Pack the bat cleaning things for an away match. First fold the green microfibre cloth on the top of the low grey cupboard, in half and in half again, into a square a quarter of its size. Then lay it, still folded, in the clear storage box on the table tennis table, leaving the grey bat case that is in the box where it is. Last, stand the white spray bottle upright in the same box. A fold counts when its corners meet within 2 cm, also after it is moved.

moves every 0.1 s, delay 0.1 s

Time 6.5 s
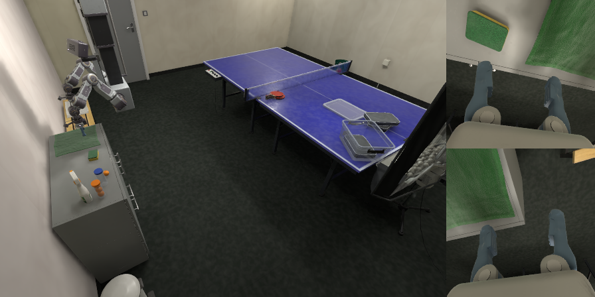C541 R187761683500600500449500586072e206684740 L241763599500600500449500586072e258683653

hold
B501504500
B504516500
B509531500
B513544499
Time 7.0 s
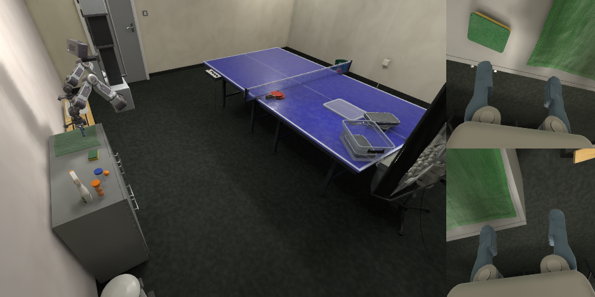C541 R188761680500600500449500586072e206684737 L242763596500600500449500586072e258683651

B515552499
B516556499
B516554500
B514547500
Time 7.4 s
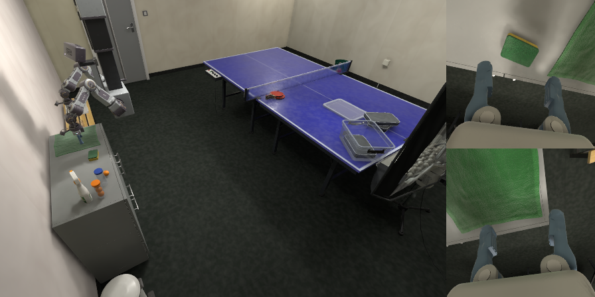C541 R194761657500600500449500586072e212684717 L248763573500600500449500586072e264683630

B510535500
B506521499
hold
hold
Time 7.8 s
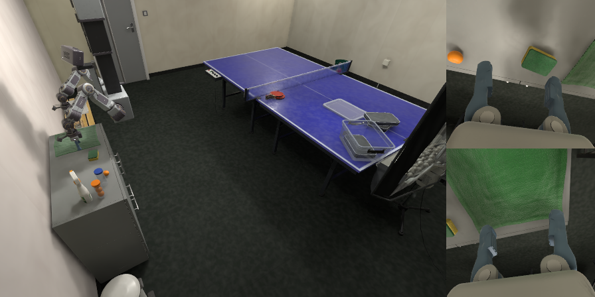C541 R198761643500600500449500586072e216684700 L251763559500600500449500586072e268683614

hold
hold
hold
hold
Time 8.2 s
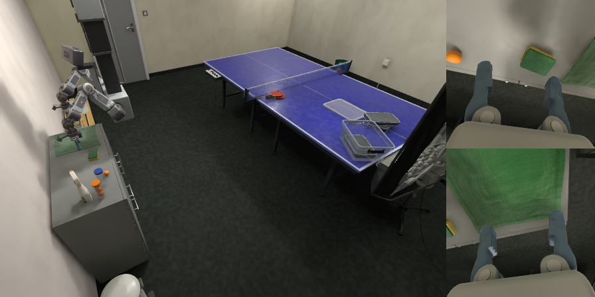C541 R197761644500600500449500586072e216684701 L251763560500600500449500586072e268683614

hold
R496503500500496500460 L494503502500504500460
R491506500499492500500 L487505505500508501500
R485510500498486501500 L478509508500514502500
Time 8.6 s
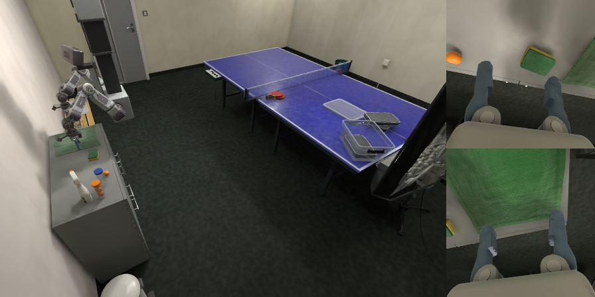C541 R197761644500600500448500585071e216684701 L250763560500600500451500587069e267683614

R480513500498482501500 L472512511501519503500
R477515500497478501500 L467515512501522503500
R475516500497476501500 L464516513501524503500
R474517500497476501500 L463516514501525503500
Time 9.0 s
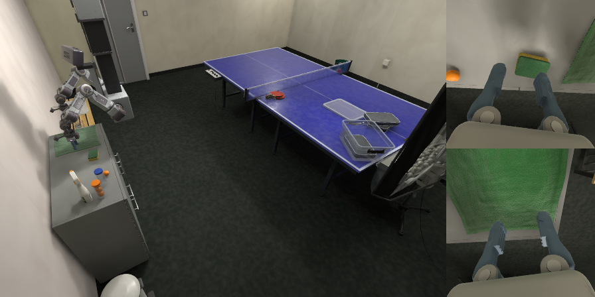C541 R191765644500600497433502574038e214686700 L242767563498600501469498595035e264685614

R473517500497476501500 L463516515501525503500
R474517500497476501500 L463516515501525503500
R474517501497476501500 L463516514501525504500
R474517501497476501500 L463516514501525504500
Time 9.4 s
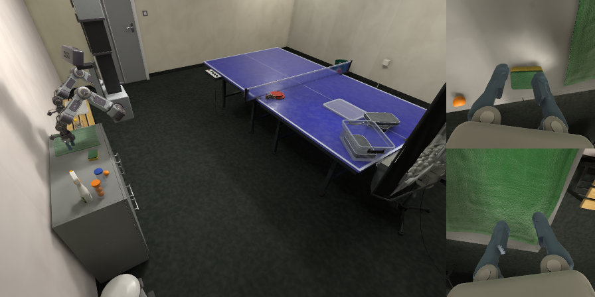C541 R183771644500600494416503554032e211689698 L230772567496600503496497600032e260689613

R474517500497476501500 L463516514501525504500
R474517500497475501500 L463516514501525504500
R474517500497475501500 L462516515501525503500
R474518500497475501500 L463516515501525503500
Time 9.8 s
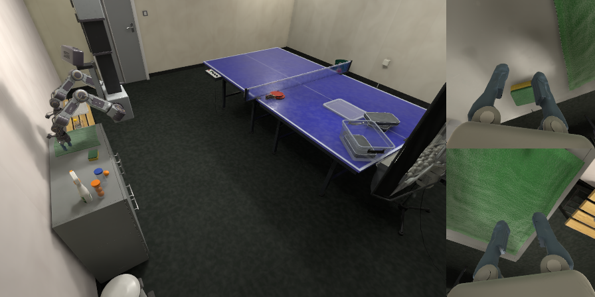C541 R175776644502600491405504530032e207692696 L219777571493600506522496597032e255694612

R474518500497476501500 L463516515501525503500
R474517500496476502500 L463516514501524504500
R475517500496476502500 L463516514500524504500
R475517500496476501500 L463516514501524504500
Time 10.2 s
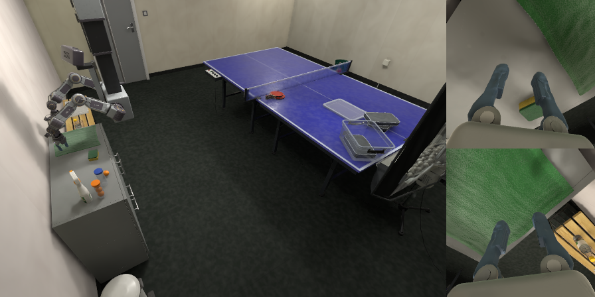C541 R167781644503599489400504503032e203698694 L207782576492599509548496588032e251700610

R475517500497476501500 L463516514501525504500
R474517500497476501500 L463516514501525504500
R474517500497476501500 L464516514500525504500
R475517501497476501500 L464516514500524503500
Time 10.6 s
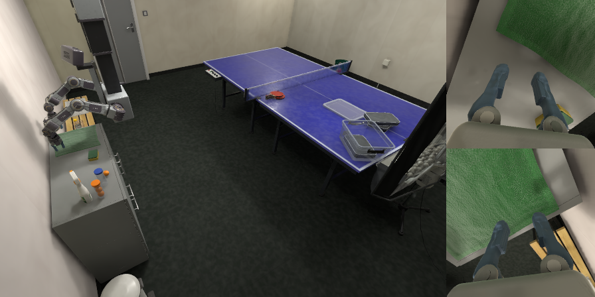C541 R159787644506599486403503477032e198704693 L196787580491599512569497572032e247708607

R477516501497478501500 L466515513501522503500
R481513501498482501500 L472512510501518503500
R486510500498486501500 L480509507501514503500
R491506500 L488506504500509502500
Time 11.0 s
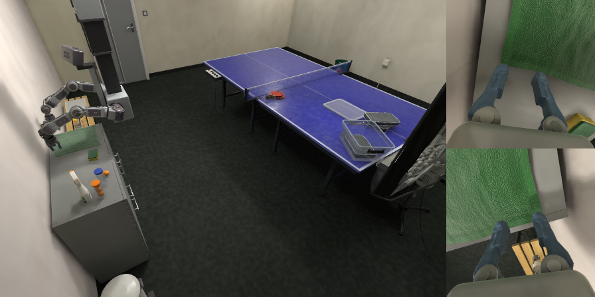C541 R152791644508599485410501456032e194712691 L186792584492599515584499554032e244720602

hold
hold
hold
hold
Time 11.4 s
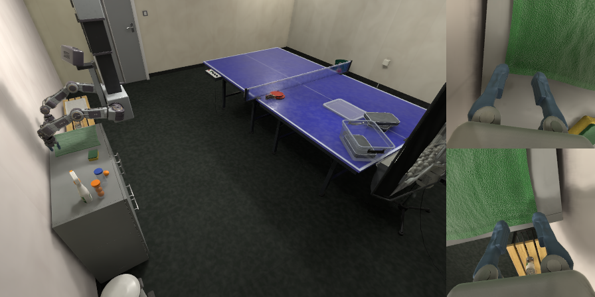C541 R150793644509598485413500451032e193715691 L183793585491598515587500549032e243724600

hold
R496510498 L496510497
R492520496500499500500 L492520495
R489530495 L490529494
R490533495 L491532495
R493532497 L493531496500499500500
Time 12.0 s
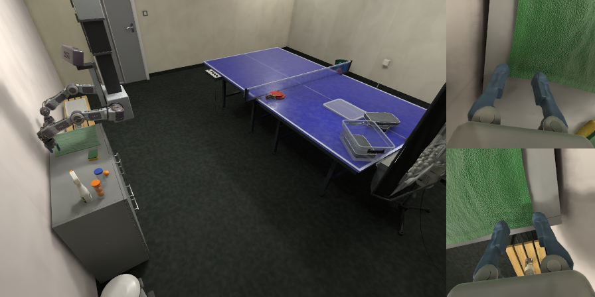C541 R148797643509598485413500451032e192721690 L182797584492598515587500549032e243730598

R496527498500500501491 L496528498500499500491
R501518500 L500519500
R504510502500500501482 L504511502500500501483
R506507503 L506506503
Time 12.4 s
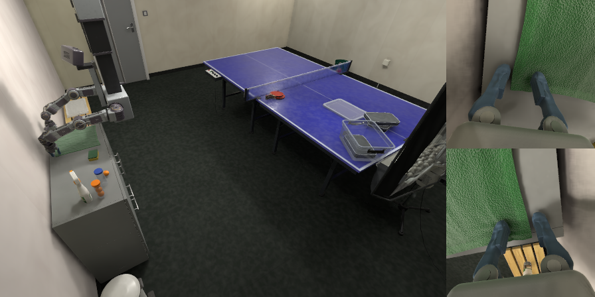C541 R147805642509599485413500450031e191729688 L180805583492598515587500549026e243740597

R507506504500500500490 L507506504500500500491
R508506504499500500492 L508505505500500500493
R508506505500500500493 L508505504500500500495
R508506504500500500493 L507504504
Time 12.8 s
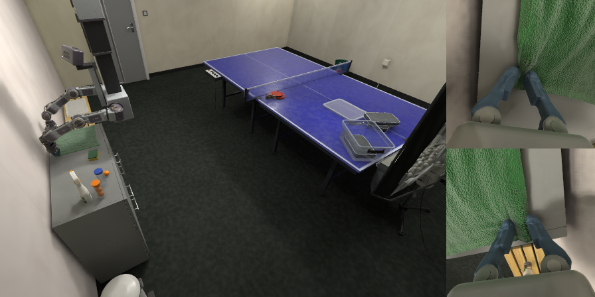C541 R148806643508599485413500450013e191727689 L181806584491598515587500549005e243736598

R507506504500500500493
hold
R504505503500500499495
R503505502
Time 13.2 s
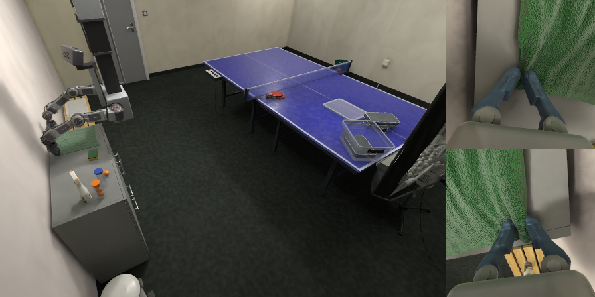C541 R149806644508599485413499450007e191725689 L182806584491598515587500549004e242734599

hold
hold
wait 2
L502504501e499494502
Le500486503
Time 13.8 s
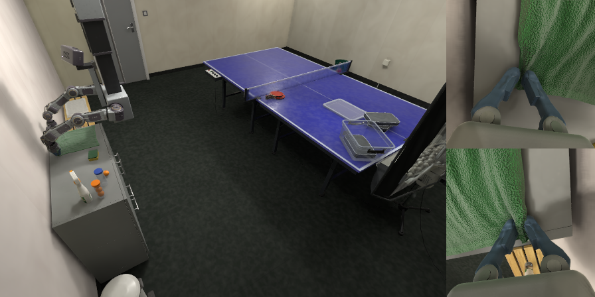C541 R149806644509598485413500450004e191725689 L182806585491598515587500549004e242734599

hold
Le502485500
hold
Le504489497
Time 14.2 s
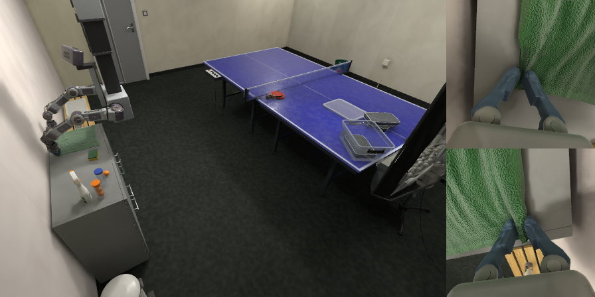C541 R149806644509598485413500450004e191725689 L182806584491598515587500549004e242730600

R505497503 L506497503
R510487505 L512487506
R519472509 L520472510
R526458513 L527458513
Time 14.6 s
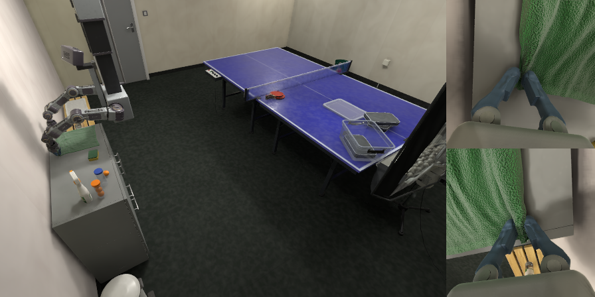C541 R150805644509598485413500450004e191723689 L184805585491598516587500549004e244725599

R535451518 L535451517
R544451522e527434522 L544451521
R552456526e532437526 L552456525
R556462528e535443528 L557462528e542441518
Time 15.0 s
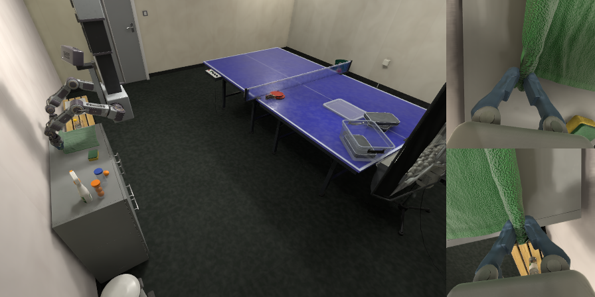C541 R159792649508598484413499451004e197705694 L193792590491598515587501549004e250706602

R560474530e536452527 L561473529e542449518
R563486532 L564486531e540458518
R564502532 L564502532e532469516
R563516532 L563516531
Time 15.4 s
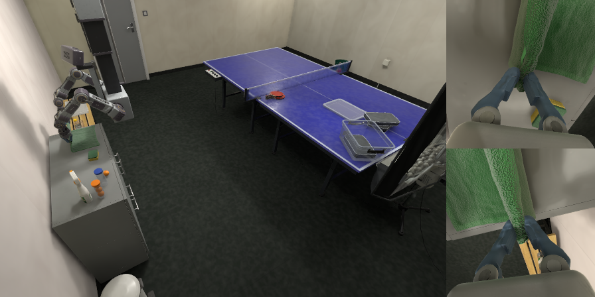C541 R177782658508598484413499450004e208689702 L210782598490598515587501549004e263689608

R560526530 L560526530
R557533529 L558533528
R549536526 L550537524
R540539521 L541539519
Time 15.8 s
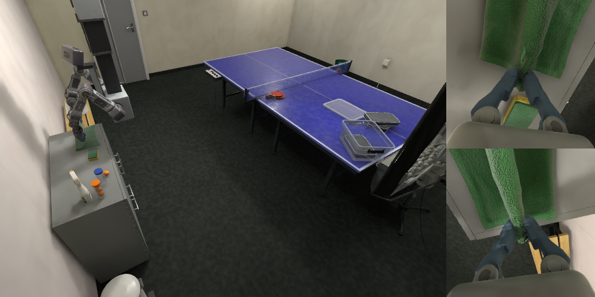C541 R195789667508598484413499450004e213684704 L229789608491598515587501549004e268684611

R528536515 L529536514
R519532510 L519531509
R512522506 L512522505
R506513504
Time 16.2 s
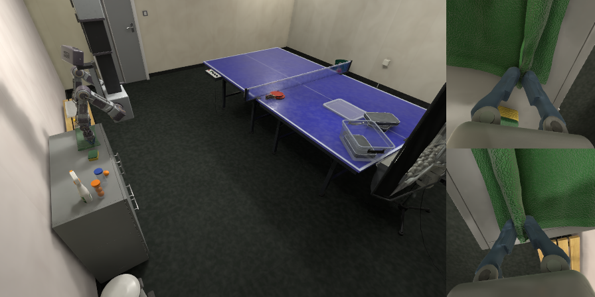C541 R206800672509598485413500450004e210688699 L240800613491598515587500549004e263688609

L503506501
hold
R500501500 L500501500
hold
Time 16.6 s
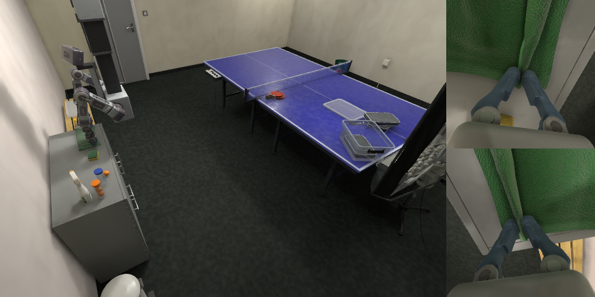C541 R208803673509598485413500450004e209690697 L241803614491598516587500549004e261690608

hold
R499500499 L501500500500499500500
R498500497500498500500 L503500500500497500500
R498500496500497500500 L505500500500496500500
R498500496500496500532 L506500500500496500532
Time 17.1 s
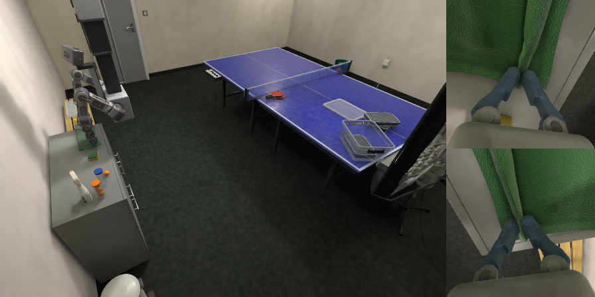C541 R207803673509598485414500450004e209690697 L242803614491598515586500550004e261690608

R498500497 L505500501500497500500
hold
R499500499500499500500
hold
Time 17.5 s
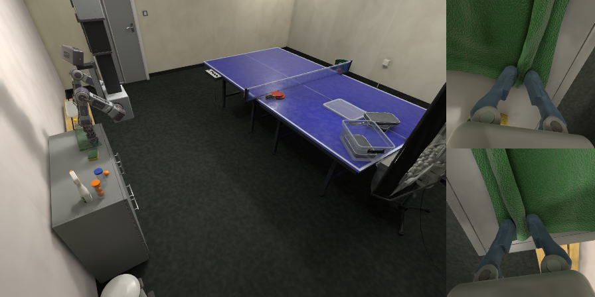C541 R207803672509598485415500447020e209691697 L243803614490598515585500553015e262689608

hold
hold
hold
hold
R501495501 L501495500
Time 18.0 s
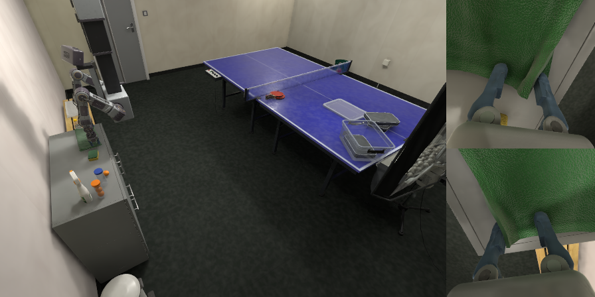C541 R207803672510598485415500447036e209691697 L243803614490598515585500553036e262689608

R503487503 L503487501
R498478505 L503478496
R489471506 L502472488
R478470507 L497471477
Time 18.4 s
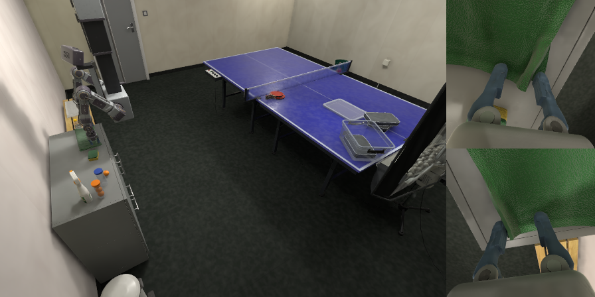C541 R207799673509598485415500447036e210688699 L244799613490598515585500553036e265687609

R469473507 L493473469
R469479506 L492478469
R473484505 L493484474
R482490503 L496490482
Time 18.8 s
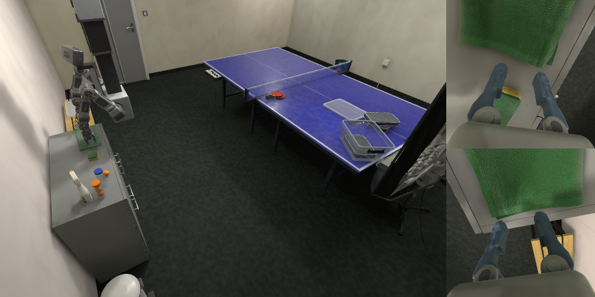C541 R198791675510598485415500447036e213684707 L242791605490598515585500553036e273682608

R490494502 L498495490
hold
hold
hold
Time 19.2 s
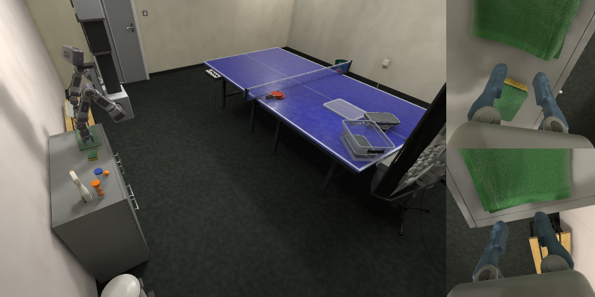C541 R195789675510598485415500447036e213683709 L242789601490598515585500553036e275682607

hold
B500498503
B499494510
B497488520
B496482530
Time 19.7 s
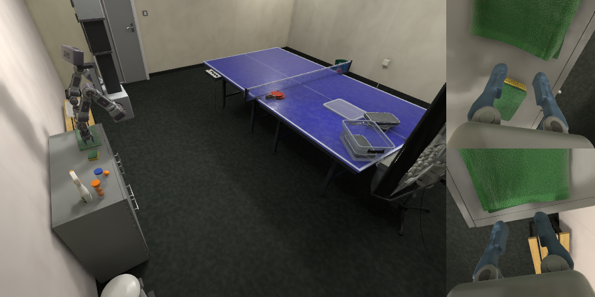C541 R194789675510598485416500445036e212683709 L242789602490598515584500555036e275682608

B496477539
B495472547
B495468555
L500500501 B494464562
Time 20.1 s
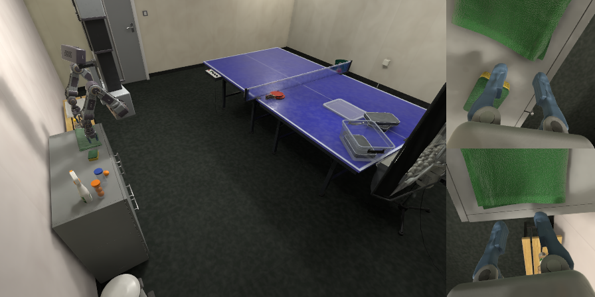C541 R192789674511598487424500435036e206683710 L249789608488598514576500565036e280682617

B494461568
B493457573
B493455577
B493453580
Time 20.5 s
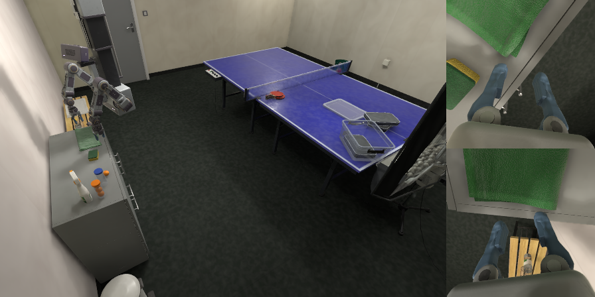C541 R188789672514598489439500421036e195683710 L258789619486598511561500579036e286681633

B493452582
B493452583
B494452583
B494453581
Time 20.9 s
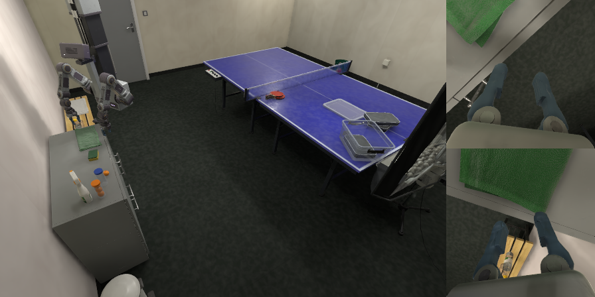C541 R185789669516598493460500408036e182683707 L265789634483598507540500591036e289681654

B493455577
B493457573
B494460569
B495464563
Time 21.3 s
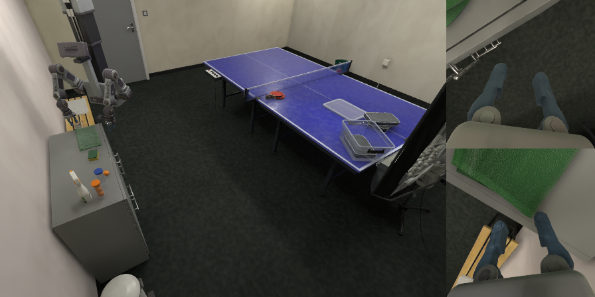C541 R182789665517598497481500402036e171683701 L268789649482598503519500598036e287681675

B495468556
B495472548
L500500500 B495477540
B496482531
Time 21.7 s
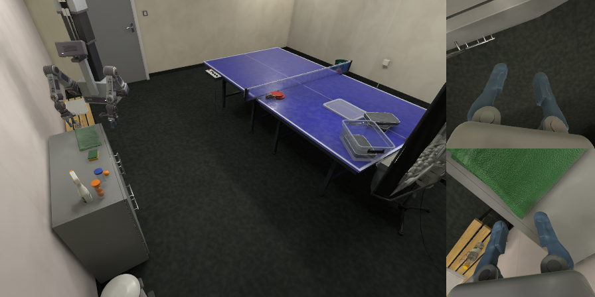C541 R181789661517598500497500400036e164683695 L268789659482598500503500600036e282681689

B498487522
B499493512
hold
hold
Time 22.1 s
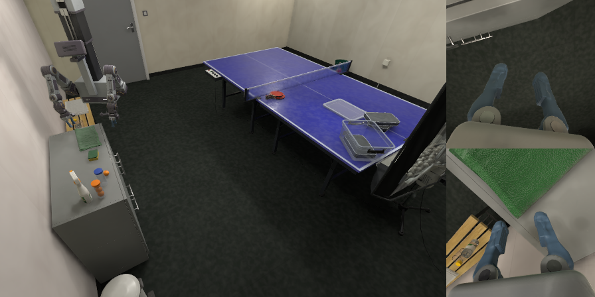C541 R180789660517598501503500400036e161683692 L268789663482598499497500600036e279681695

hold
hold
hold
hold
R501501501500497500503 L489501503500497500503
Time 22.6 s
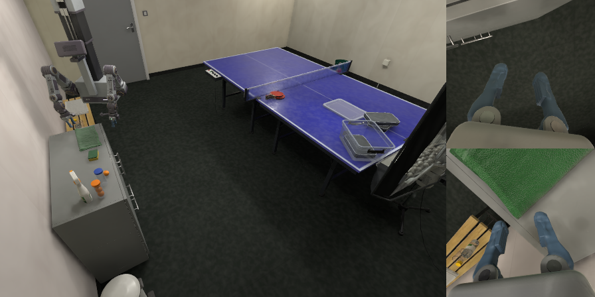C541 R181789660518598501503500400036e161683693 L268789663482598499497500600036e280681694

R501501501499494500500 L476501505499494499500
R501502502498490500500 L459502509499490499500
R502502503498487500500 L446502512499487499500
R502503503498485500500 L437503515499485499500
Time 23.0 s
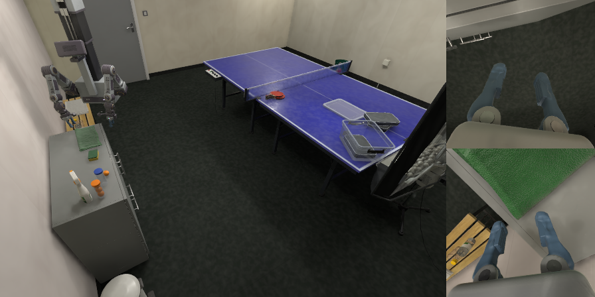C541 R181789660517598501510499400039e161683692 L260789664483599498490501600039e276681695

R503503503498484501500 L433503516498484499500e460501506
R503504503497484501500 L431504517498484499500e468504502
R503503503497483501500 L430504517498483499500e476508495
R503503503497483500500 L429504517498483499500e480512489
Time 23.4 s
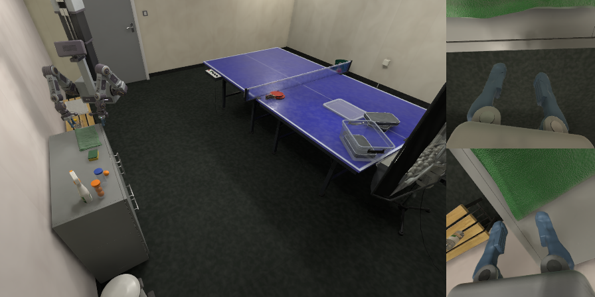C541 R182790661516599501526497404039e163683692 L240791669486599493474503596039e264681696

R503503503497483500500 L429503517498483499500e479517484
R503503504498484500500 L430502517498483499500e477521480
R503503504498485500500 L434502516499484499500e476524479
R502503503498487500500 L446501513499487500500e478523482
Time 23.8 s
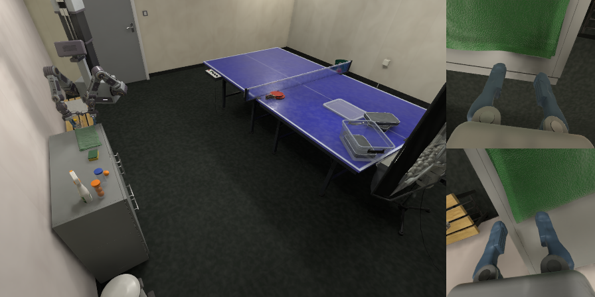C541 R183791662516599501543494410039e165683692 L218792674490599489457506590039e257686692

R502502502498490500500 L459501510499490500500e482520486
L475500507e489513491
hold
R500500500500499500500
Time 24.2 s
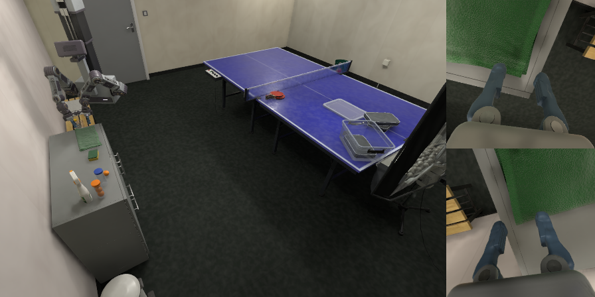C541 R183792663516599501552493415039e166684691 L206792677492599487448507585039e251692688

L499500500500499500500
hold
hold
R500511500 L500511500
R501521500500499500500 L500521500e493515489
